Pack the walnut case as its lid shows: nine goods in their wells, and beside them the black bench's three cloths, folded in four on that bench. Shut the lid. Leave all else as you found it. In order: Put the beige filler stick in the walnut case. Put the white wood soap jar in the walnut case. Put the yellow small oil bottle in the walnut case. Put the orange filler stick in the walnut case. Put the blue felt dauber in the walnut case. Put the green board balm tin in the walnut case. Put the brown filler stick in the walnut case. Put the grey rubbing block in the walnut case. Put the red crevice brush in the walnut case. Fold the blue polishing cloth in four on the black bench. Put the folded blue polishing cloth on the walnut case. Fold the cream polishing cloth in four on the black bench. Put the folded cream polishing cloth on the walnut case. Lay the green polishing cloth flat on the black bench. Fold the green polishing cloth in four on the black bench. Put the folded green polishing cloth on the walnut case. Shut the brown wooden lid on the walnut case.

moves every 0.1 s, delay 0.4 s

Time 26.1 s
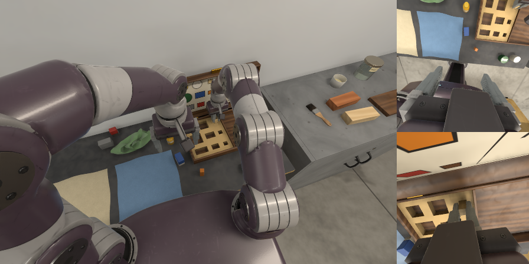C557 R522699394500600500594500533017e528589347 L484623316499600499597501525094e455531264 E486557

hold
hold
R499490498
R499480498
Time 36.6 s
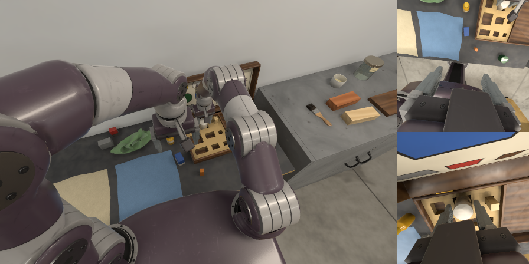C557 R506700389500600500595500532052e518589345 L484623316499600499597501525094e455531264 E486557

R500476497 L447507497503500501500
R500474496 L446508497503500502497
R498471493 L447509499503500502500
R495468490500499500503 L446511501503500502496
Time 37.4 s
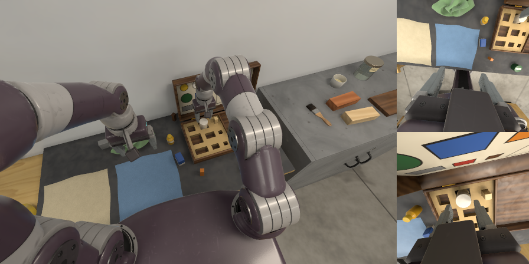C557 R506687388500600500595500532052e519578341 L452629315500600505597499525083e448530256 E486557

R463498480502498501500 L453522514503497503500
R463498480502498502500 L454524516503497502500
R462498480502497502497 L455525518503497502500
R462499480502497502496 L456525519503497503496
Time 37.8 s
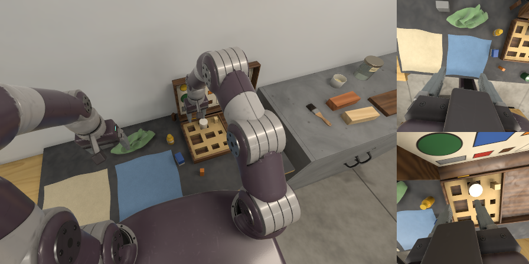C557 R495679381499600503594500535055e514570335 L430636318499600509597499526079e443532263 E486557

R464504481502498502500 L458525518503497503500
R468510484502498502500 L460524517503498502500
R479520491 L468519514503498502500
R491527498 L478513510
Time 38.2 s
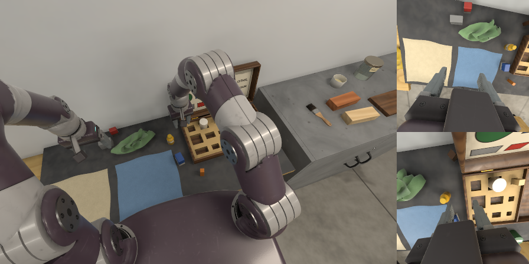C557 R479679372498600506592500539047e505568328 L411646325498599512596499529075e433537277 E486557

R498527500 L489506506
R501523501 L497500502501500501503
R502520500501500500500
R501516500 L501499499500500501496
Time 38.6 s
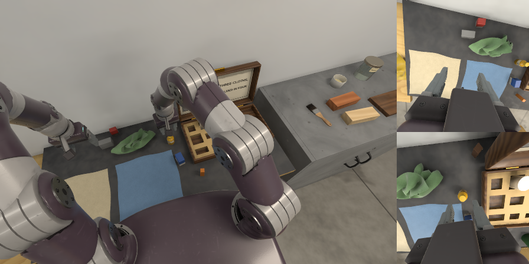C557 R466685366496600509591500541046e496575326 L393657333495599516594499533071e421547288 E486557

R501509499
hold
R501500499
R501500499500500501495
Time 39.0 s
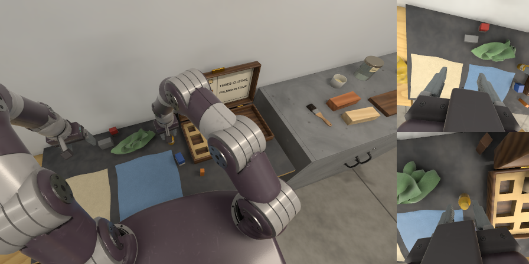C557 R465694366496599509591500541046e494580328 L391658334495599516594500533074e420547288 E486557

hold
R502499500500500500495
hold
R501499499500500500495
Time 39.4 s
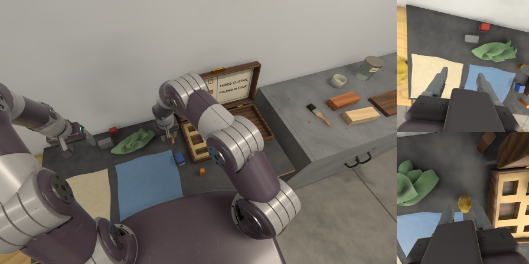C557 R465697366496599510591500541046e494582328 L391658334494599516594500533070e420548289 E486557

hold
R501499499500500500495
hold
R501499500500500500495
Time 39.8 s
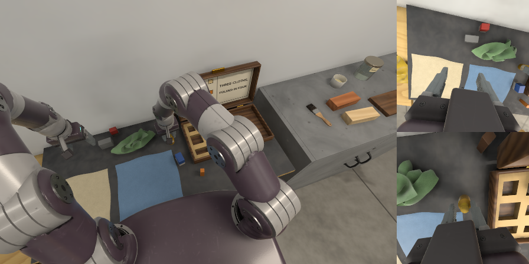C557 R465697366496599509591500541031e494583329 L391658334494599516594500533070e420548289 E486557

hold
R501499499500500500495
hold
hold
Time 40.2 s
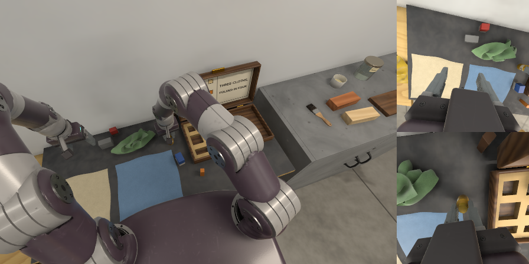C557 R465697366496599509591500541026e494583329 L391658334494599516594500533070e420548289 E486557

hold
R501499499500500501495
L502498499
L503497498
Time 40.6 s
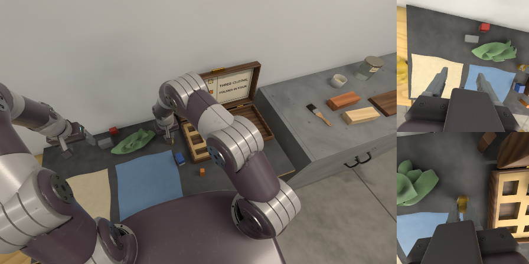C557 R465697366496600509591500541020e494583328 L391658334494599516594500533070e420548289 E486557

hold
hold
hold
R501490500
R501481500
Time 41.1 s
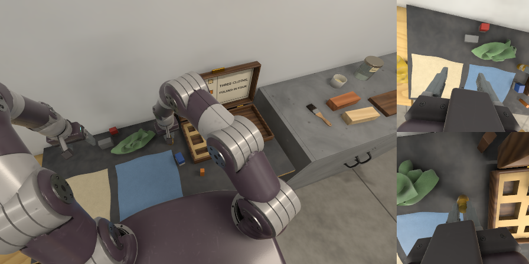C557 R465697366495599509591500541019e494583329 L391658334494599516594500533070e420547288 E486557

R502474499
R503472499
R507469503
R514469507500500499500
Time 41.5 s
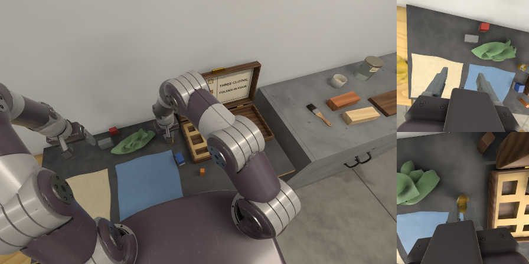C557 R465694366495599509591501541019e494581328 L391658334494599516594500533070e420547288 E486557

R526477515500502499500
R536488521500504500500
R541495525500505500500
R541499525500504499500
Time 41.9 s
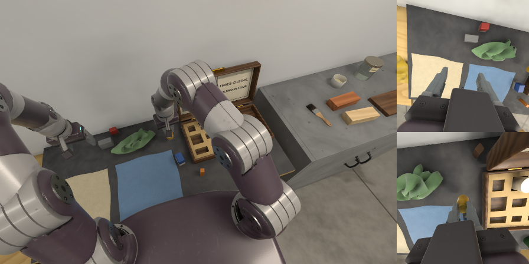C557 R467682368495599510591501541019e497573326 L391658334494599516594500533070e420547288 E486557

R535506521500503499500
R527513516501503500500 L501499499
R515518509
R506521502
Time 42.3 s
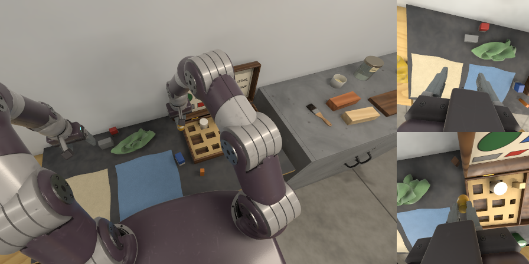C557 R483678378496600509593501536019e508569330 L391658334494599516594500533070e420547288 E486557

R501519499
R500515499
R500508499
hold
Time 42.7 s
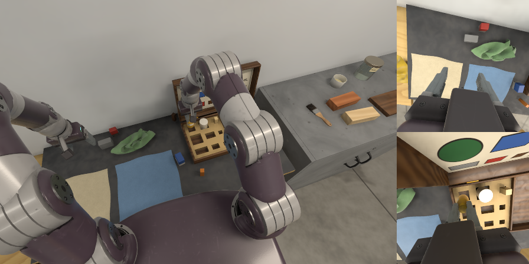C557 R490684383496599510594500533019e511572334 L391658334494599516594500533070e420547288 E486557

hold
hold
hold
hold
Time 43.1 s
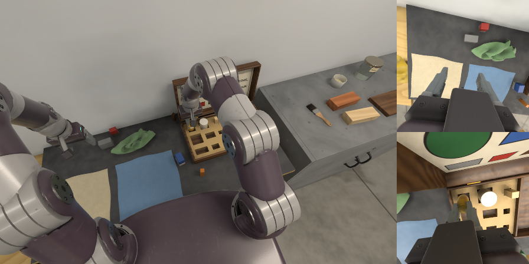C557 R491690383496599510594500533019e511577336 L391658334494599516594500533070e420547288 E486557

R502499500
hold
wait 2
R502500499
hold
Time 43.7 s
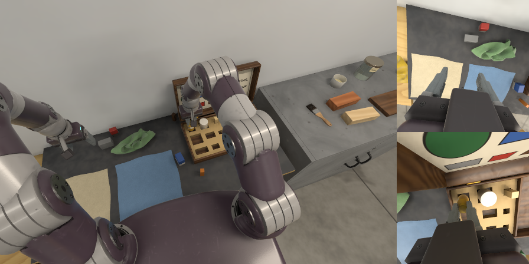C557 R491689383496599510594500533019e511577336 L391658334494599516594500533070e420547288 E486557

R502500499
R501500499
R501501499
hold
R501502499
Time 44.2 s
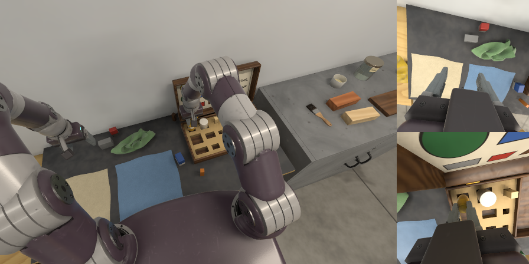C557 R491690383496599510594500533019e511577336 L391658334494599516594500533070e420547288 E486557

R501503499
R501504500
R501505500
R500505499
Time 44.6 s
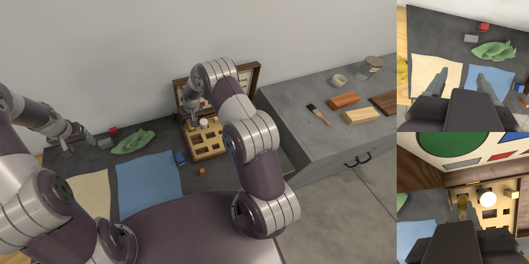C557 R491690383496599510594500533019e511578337 L391658334494599516594500533070e420547288 E486557

R500505499
R501504499
R501502499
R501501499
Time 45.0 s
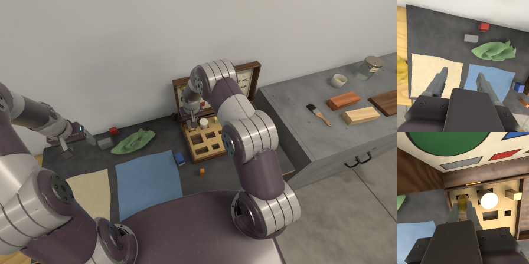C557 R491693383496599510594500533019e511580337 L391658334494599516594500533070e420547288 E486557

hold
hold
hold
R501498499500500500515
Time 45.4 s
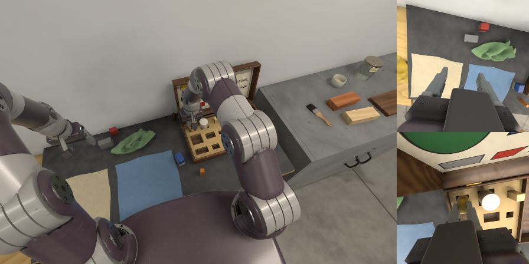C557 R491695383496599510594500533019e511581338 L391658334494599516594500533070e420547288 E486557

R501499499500500500512
hold
hold
hold
hold
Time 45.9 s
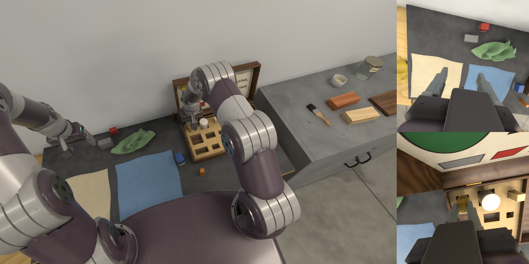C557 R491695383496599510594500533034e511581338 L391658334494599516594500533070e420547288 E486557

R501489499
R501480499
R501473499
R501470496500500500505
R504472483499502500500
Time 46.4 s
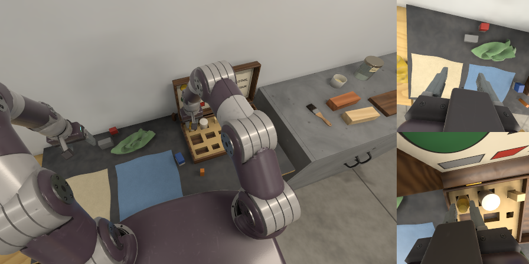C557 R491695383496599510594500533031e511581338 L391658334494599516594500533070e420547288 E486557

R507479468498504499500
R510489458497506499500
R511497453497507500500
R511501451497507500500
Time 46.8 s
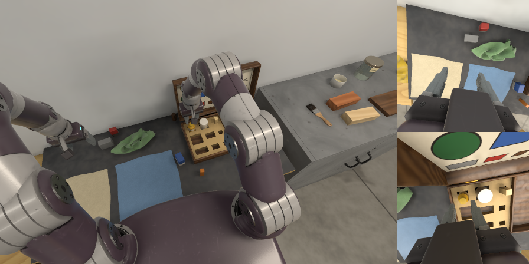C557 R492683382496599510594500533036e512573335 L391658334494599516594500533070e420547288 E486557

R512502449497507499505e499484486 Le500502501
R512502450497507499500
R511502450496507500500
R511502450496507500500
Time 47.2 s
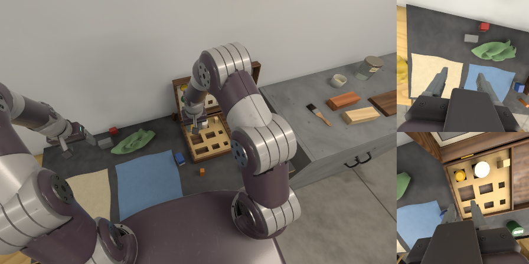C557 R496679364498600508597501524036e513563327 L391658334494599516594500533070e420547288 E486557

R512503450497507500500
R511510453497507499500
R509519460497506499500
R505527476
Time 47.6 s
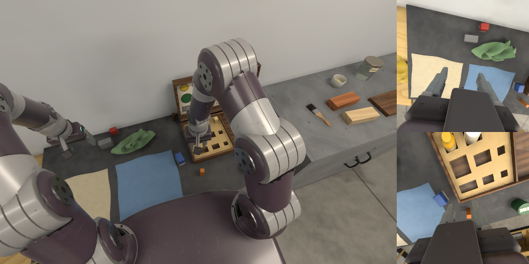C557 R500680343499600504599501514041e513557320 L391658334494599516594500533070e420548288 E486557

R503531490499501500500
R502530497e488528518
R501525499e490524516
R500520500e492521512
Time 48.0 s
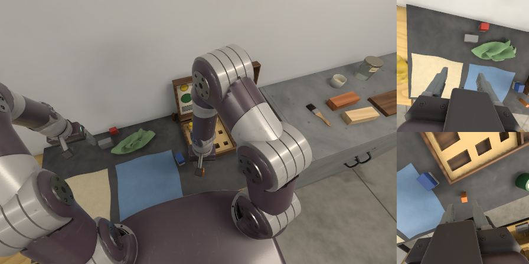C557 R504687325500600500600500505041e510560317 L391658334494599516594500533070e420548289 E486557

R501516499
R501509499
hold
hold
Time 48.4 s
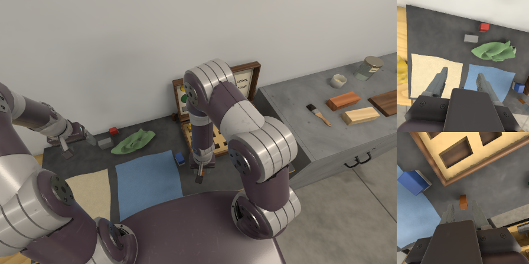C557 R504699324501600500600499504041e505571323 L391658334494599516594500533070e420548288 E486557

R501499499500500500495
hold
R501500499500500501495
hold
R501499499500500500495
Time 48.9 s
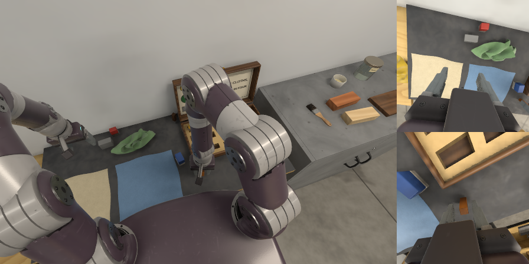C557 R504701324500600500600500504041e504573324 L391658334494599516594500533070e420548288 E486557

hold
R501499499500500500495
hold
R501499500500500500495
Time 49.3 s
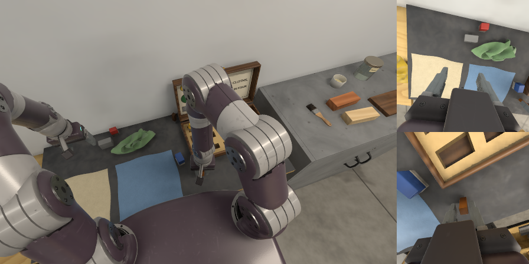C557 R504701324500600500600500504026e505573324 L391658334494599516594500533070e420548288 E486557

hold
R500500499500500500495
hold
hold
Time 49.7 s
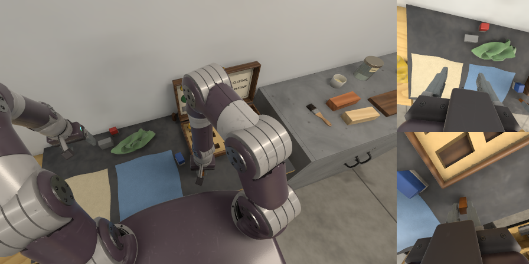C557 R505701324500600500600500504021e505573324 L391658334494599516594500533070e420548288 E486557

hold
R501491499
R501481499
R501476499
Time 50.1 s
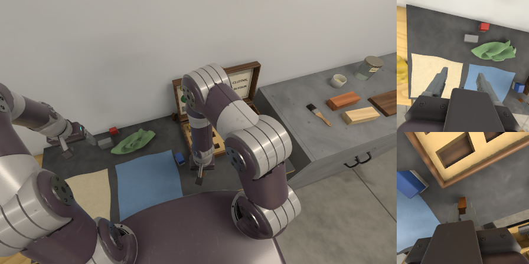C557 R504701324500600500600500504017e505573324 L391658334494599516594500533070e420548288 E486557

R502473499
R502469502
R504467506
R510474519500497500500
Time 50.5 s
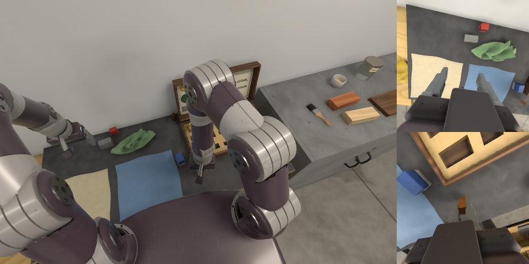C557 R504695324500600500600500504017e507567321 L391658334494599516594500533070e420548288 E486557

R516483532500494500500
R520492541500494500500
R522498543500494499500
R522500544501493499500
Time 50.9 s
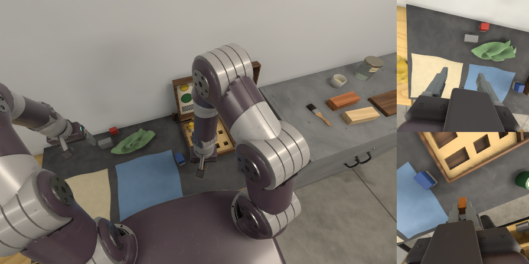C557 R505683326500600500600500505017e511557317 L391658334494599516594500533070e420548289 E486557

R521500544501493499500
R521500544501493499500
R521500543501493499500
R521501543501493499500
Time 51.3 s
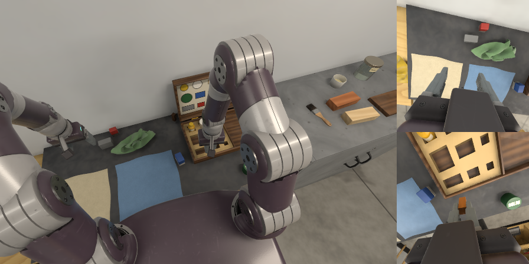C557 R514680346499600499599501516017e522556323 L391658334494599516594500533070e420548288 E486557

R521502543501493500500
R518508536501494500500
R514515528501496499500
R507520516501498499500
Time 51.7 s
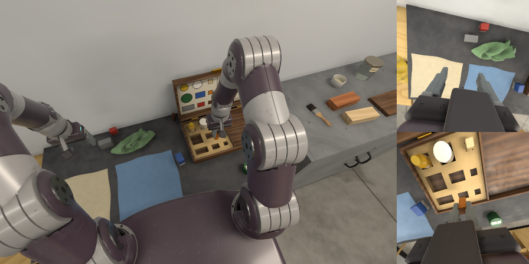C557 R521681362500600499597500525017e527560329 L391658334494599516594500533070e420548288 E486557

R503521505501499500500
R501519500
R500515499
R500508499
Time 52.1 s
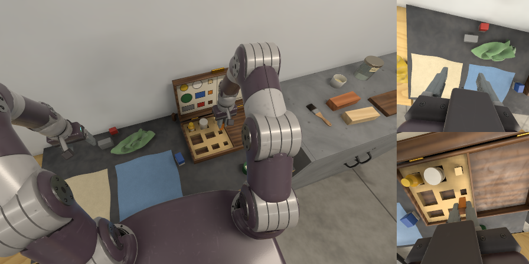C557 R528686376500600499595500532017e532568337 L391658334494599516594500533070e420548288 E486557

hold
R500500499
hold
hold
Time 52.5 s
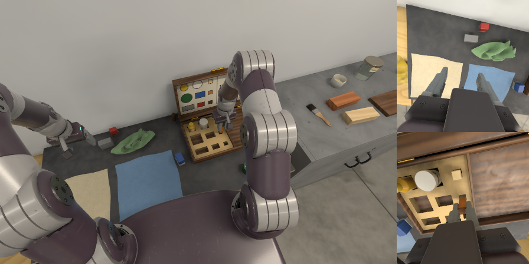C557 R528693377500600500594500533017e532575341 L391658334494599516594500533070e420547288 E486557

hold
R501500500
R501501500
hold
R500501499
R500501499
R500501499
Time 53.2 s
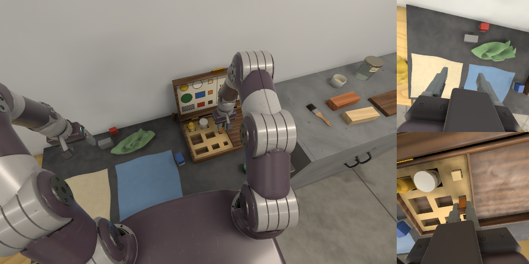C557 R528694377500600500594500533017e532575341 L391658334494599516594500533070e420548288 E486557

R500502499
R500503499
R501504499
R501505499
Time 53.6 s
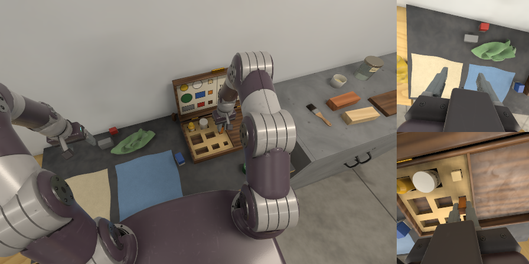C557 R528695377500600500594500533017e532576341 L391658334494599516594500533070e420548288 E486557

R500506499
R500506499
R500504499
R501502499
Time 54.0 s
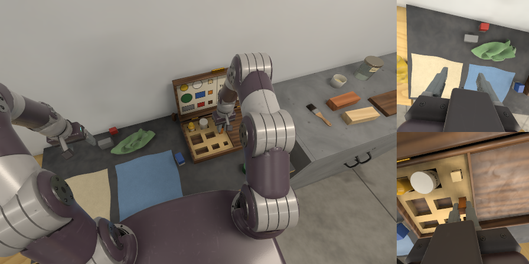C557 R528697377500600500594500533017e532578342 L391658334494599516594500533070e420548288 E486557

hold
hold
hold
R500499500500500500514
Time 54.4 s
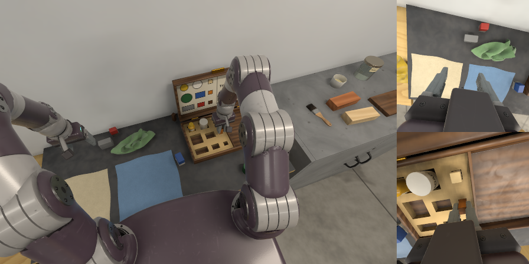C557 R528699377500600500594500533017e532580343 L391658334494599516594500533070e420548288 E486557

R500499500500500500511
hold
hold
hold
hold
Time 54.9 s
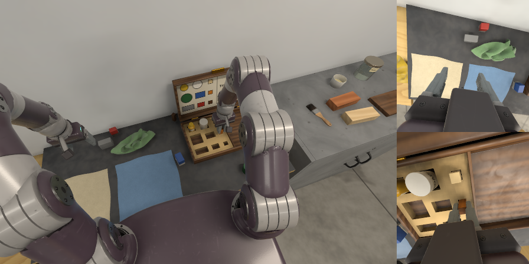C557 R528699377500600500594500533030e532580343 L391658334494599516594500533070e420547288 E486557

R500490498
R500480498
R500472499
R498470497500500500503
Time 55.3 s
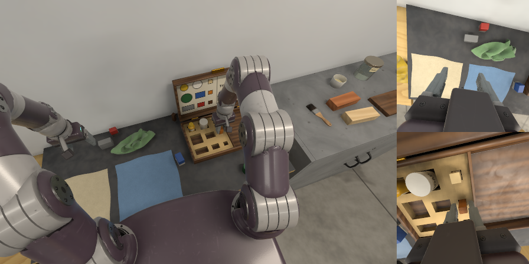C557 R528699377500600500594500533028e532580343 L391658334494599516594500533070e420548288 E486557

R487472489500499500500
R475478481500497500504
R465486474500496500500
R460494470500496500505
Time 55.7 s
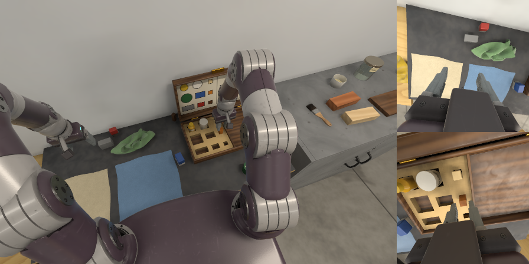C557 R528690377500600500594500533030e532574340 L391658334494599516594500533070e420548288 E486557

R459498469499496500500
R459499470499495501504
R460499470499495501500
R459499469500496501504
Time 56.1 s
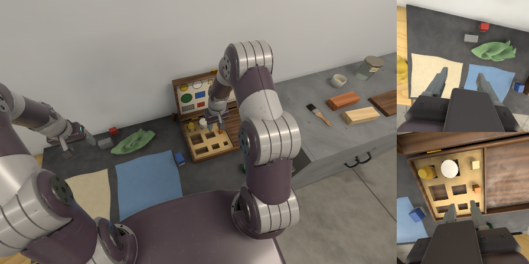C557 R516682368500600501593499537040e526565333 L391658334494599516594501533070e420548288 E486557

R460499469500496501500
R460500470499496501504
R462506471499496501500
R467515475499496501500
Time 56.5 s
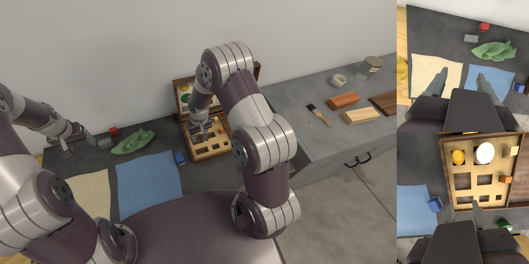C557 R496682354501600501590499543048e511562325 L391658334494599516594501533070e420548288 E486557

R479525484
R491532493
R499531498
R501526499
